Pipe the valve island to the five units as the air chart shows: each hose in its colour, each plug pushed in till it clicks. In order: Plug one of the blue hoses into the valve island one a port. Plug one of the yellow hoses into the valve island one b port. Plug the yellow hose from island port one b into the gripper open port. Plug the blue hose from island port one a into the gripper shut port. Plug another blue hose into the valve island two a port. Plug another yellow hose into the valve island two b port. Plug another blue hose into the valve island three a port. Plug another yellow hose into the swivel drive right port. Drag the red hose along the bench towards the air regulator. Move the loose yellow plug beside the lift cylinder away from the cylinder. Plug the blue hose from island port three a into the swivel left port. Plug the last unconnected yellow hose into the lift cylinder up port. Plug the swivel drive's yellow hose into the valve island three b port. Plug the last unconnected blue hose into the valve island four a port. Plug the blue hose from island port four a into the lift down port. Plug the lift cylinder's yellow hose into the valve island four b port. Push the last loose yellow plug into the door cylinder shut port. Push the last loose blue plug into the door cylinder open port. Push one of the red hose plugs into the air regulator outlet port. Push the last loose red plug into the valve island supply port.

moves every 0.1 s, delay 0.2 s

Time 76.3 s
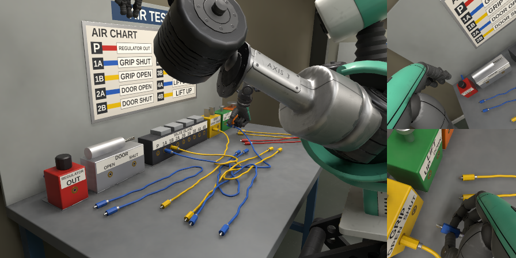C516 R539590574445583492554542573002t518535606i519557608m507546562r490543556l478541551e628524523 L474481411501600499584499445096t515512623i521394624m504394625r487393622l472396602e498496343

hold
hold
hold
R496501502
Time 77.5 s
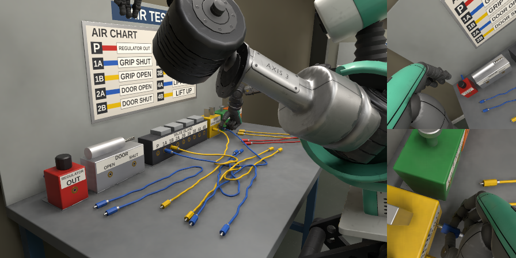C516 R531595581445583492554543572002t518535606i519557608m507546562r490543556l478541551e615526523 L474481411501600499584499445096t515512623i521394624m504394625r487393622l472396602e498496343

hold
hold
hold
R498498502
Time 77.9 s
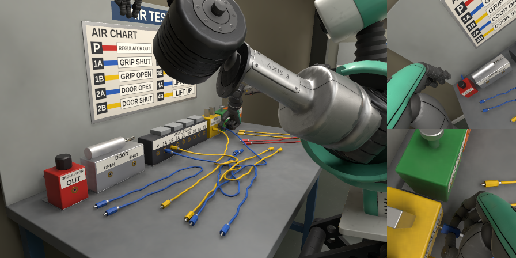C516 R531595582444583492554543572002t517535606i519557608m507546562r490543556l478541551e615526523 L474481411501600499584499445096t515512623i521394624m504394625r487393622l472396602e498496343

R497498503
R495498503
R493498504
R491498505
R490498505
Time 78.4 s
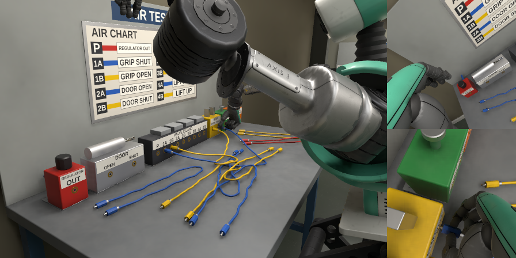C516 R530594582444583492554543572002t517535606i518557608m507546562r490543556l478541551e614526523 L474481411501600499584499445096t515512623i521394624m504394625r487393622l472396602e498496343

R491499504
hold
hold
hold
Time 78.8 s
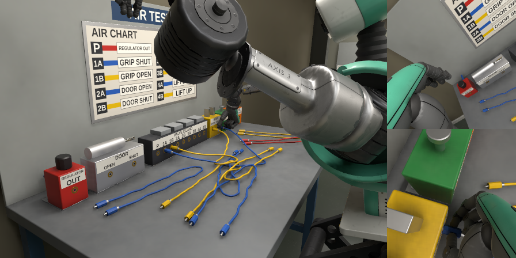C516 R529594583445583492555543572001t516535606i518557608m507546562r490543556l478541551e611527523 L475481410501600500583499445096t515512623i521394624m504394625r487393622l472396602e498496344

R499499500
R503499498
R503500498500500500500
hold
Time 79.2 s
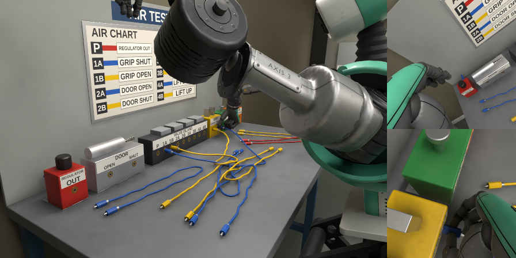C516 R529594583444583493554543572002t517535606i518557608m507546562r490543556l478541551e612526523 L474481410501600499584499445096t515512623i521394624m504394625r487393622l472396602e498496343

R501499498
hold
hold
Rt502518489i504482488
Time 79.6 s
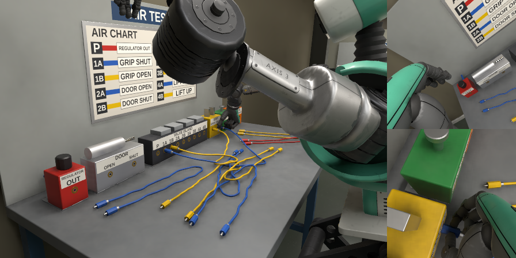C516 R529594583444583493554543572002t518535606i519557608m507546562r490543556l478541551e613526523 L474481411501600499584499445096t515512623i521394624m504394625r487393622l472396602e498496343

R501499499501500501500t500506497i501493497
Rt500499500i500500501
R502498499t500499500i500501500
R505492498t500498500i500501499
R510485497t500498499i500502498
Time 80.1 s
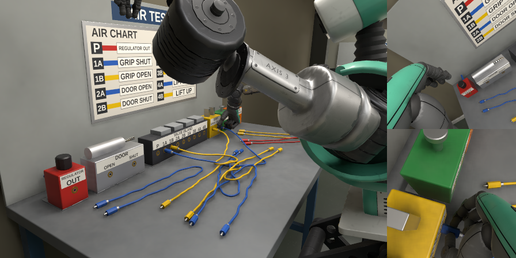C516 R529594583444582493554543572003t518534606i518558609m507546562r490543556l478541551e614526523 L474481411501600499584499445096t515512623i521394624m504394625r487393622l472396602e498496343

R520478490499500499500t500494501i500506499m500499502r500499501l500499501
R528475482499499499500t499490500i499512499m500498506r500499502l501498503
R527477469500496499500t499491501m500498507r500498506l500498505
R520482457502492499500t499495500i499506500m500499507r500499504l500499503
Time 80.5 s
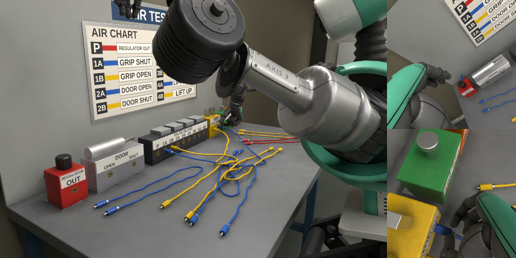C516 R532590582444582493554543572006t518532606i518560608m507545562r490543556l478541551e620524524 L474481411501600499584499445096t515512623i521394624m504394625r487393622l472396602e498496343

R506490449503487498500m500500506r500497504l500500502
R494497445503484498500r500498503l501500502e514498498
R487501444503482498500r500499503
R485502444504482498500r500500502
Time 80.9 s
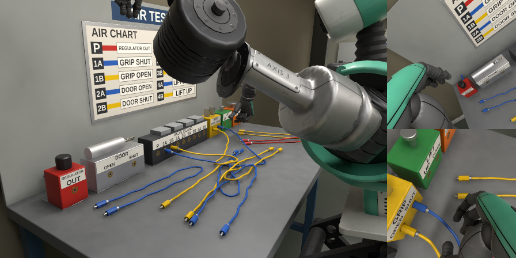C516 R542582568445583491549541577020t517522607i517571607m507543571r490541561l478539555e636523522 L474481411501600499584499445096t515512623i521394624m504394625r487393622l472396602e498496343

R485502444504482498500r500500502l500500502
R485502444504482499500m500500501r500500502
R485501444504482499500r500501501l500500502
R484502444504482499500r500501501e486494502
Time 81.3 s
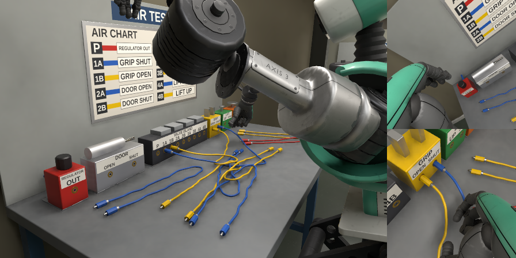C516 R536582542452586482527534590020t517522607i517571608m507543574r490539564l479539558e637523522 L474481411501600499584499445096t515512623i521394624m504394625r487393622l472396602e498496344

R484502444504482500500e484494502
R484502444504482500500e481494502
R485502444504483500500e476493501
R485501444504483501500
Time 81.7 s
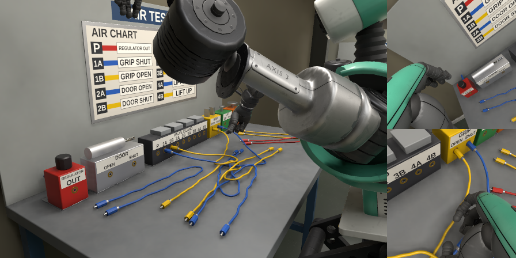C516 R529583518458588476503528596020t517522607i517571608m507543574r490540566l479539559e631521523 L474481411501600499584499445096t515512623i521394624m504394625r487393622l472396602e497497344

R485501444504482501500
R485502444504482501500
R484501444504482502500
R485502444503483502500e462495493
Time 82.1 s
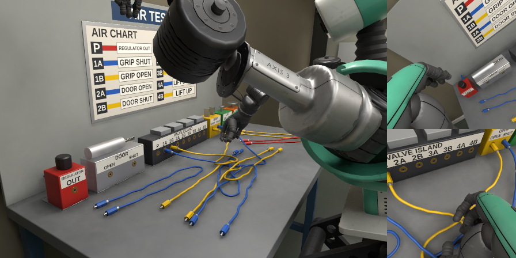C516 R523583495464589472479522595020t517522607i517571608m507543574r490540566l479539559e620519523 L474481411501600499584499445096t515512623i521394624m504394625r487393622l472396602e498496343

R486501444503483502500e461493490
R485501445504482503500e461494488
R485500444504482503500
R486503444503483503500
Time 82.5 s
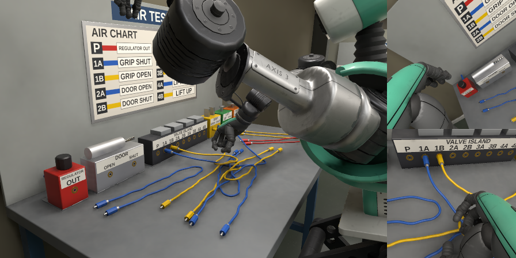C516 R517584472470590468456516588020t517522607i517571608m507543574r490540566l479539559e604517520 L474481411501600499584499445096t515512623i521394624m504394625r487393622l472396602e497496344

R485502444503483503500
R484502445503482503500
R485501445502482504500
R485501444502482504500e466499474
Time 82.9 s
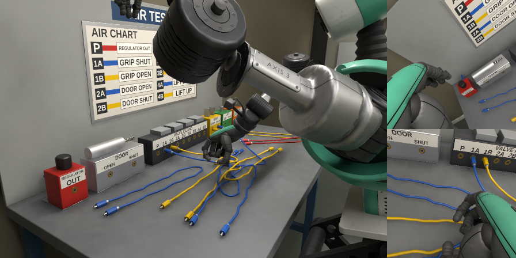C516 R512585452474590466437510577020t517522607i517571608m507543574r490540566l479539559e587516513 L474481411501600499584499445096t515512623i521394624m504394625r487393622l472396602e498496343

R486502444502483504500
R485503445502484504500
R486508449501488503500
R488513454500492502500
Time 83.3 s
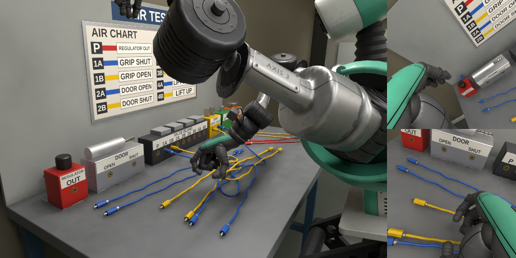C516 R504586425479591464417503556020t517522607i517571608m507543574r490540566l479539559e572516502 L474481411501600499584499445096t515512623i521394624m504394625r487393622l472396602e498496343

R491514465500496502500
R494512477
R497507489
hold
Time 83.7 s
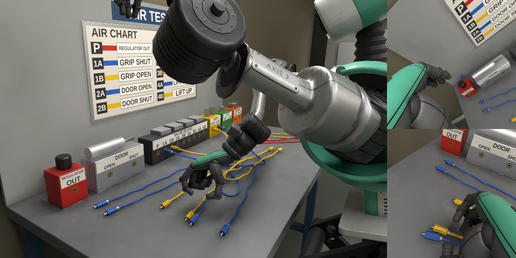C516 R500590408481591462411500545020t517522607i517571608m507543574r490540566l479539559e561521489 L474481411501600499584499445096t515512623i521394624m504394625r487393622l472396602e498496344

hold
hold
hold
hold
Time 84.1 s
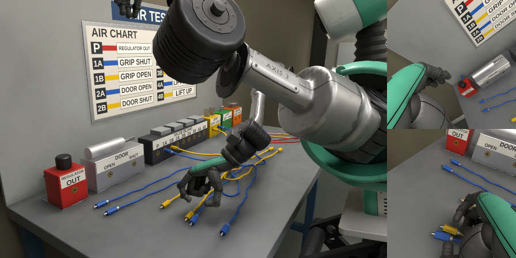C516 R499592403481591462411500545020t517522607i517571608m507543574r490540566l479539559e559523486 L474481411501600499584499445096t515512623i521394624m504394625r487393622l472396602e498496344

hold
R499500500
hold
R500500500
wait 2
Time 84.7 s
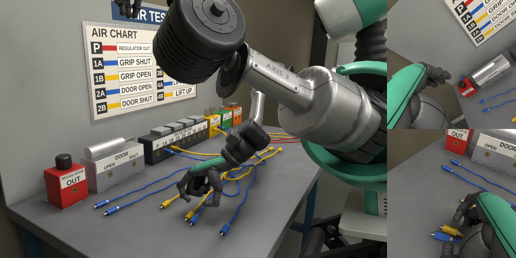C516 R498592404481591462411499545020t517522607i517571608m507543574r490540566l479539559e559523486 L474481411501600499584499445096t515512623i521394624m504394625r487393622l472396602e498496343

R506500502501500499500t499495500i499506500
R511500504t498489506i498511506
R514500506502500499500t498486512i498515514
R515501506502500499500t499486516i499511516
R515501505502500499500t502490511
R514502505502501499500t502496505i501504504
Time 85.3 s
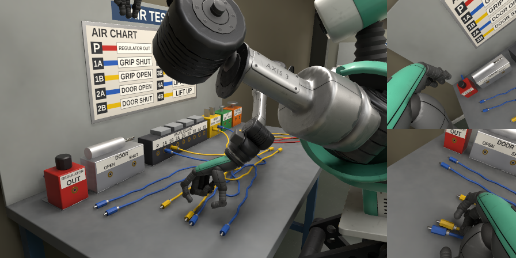C516 R502592405482591464411500545036t515512613i515583615m507543574r490540566l479539560e560522488 L474481411501600499584499445096t515512623i521394624m504394625r487393622l472396602e498496343

R512506504
R509511503501500499500t500499500i500502500
R504513501
R500512500t498499500
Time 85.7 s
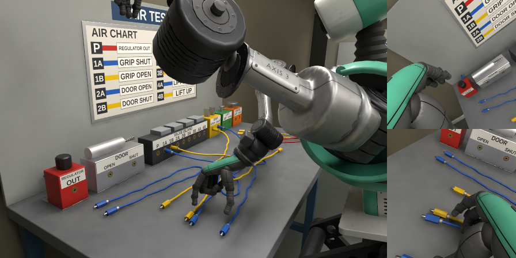C516 R508594407482592466411500546049t517504624i515591625m507543574r490540566l479539559e561521489 L474481411501600499584499445096t515512623i521394624m504394625r487393622l472396602e498496343

R495507499
R490503499
R485502500
R482501501
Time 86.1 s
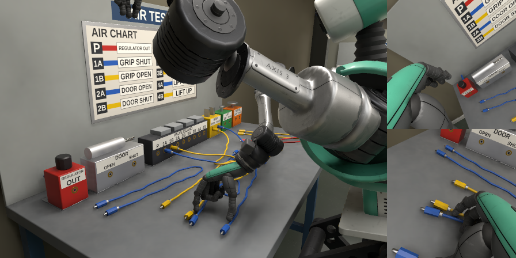C516 R508598408483593466411500545052t516501624i515591625m507543574r490540566l479539559e561523489 L474481411501600499584499445096t515512623i521394624m504394625r487393622l472396602e498496343

R482501501
R484501501
R490500501
hold
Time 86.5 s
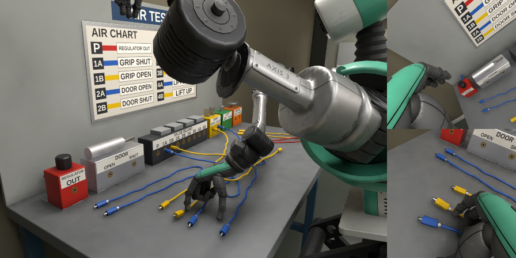C516 R502598408483593467411500546050t515502624i514591625m507543574r490540566l479539559e560524487 L474481411501600499584499445096t515512623i521394624m504394625r487393622l472396602e498496343

Ri501502500
R499501499
Rt500501500i501498498
R498501495501500499500t501506495i501491489
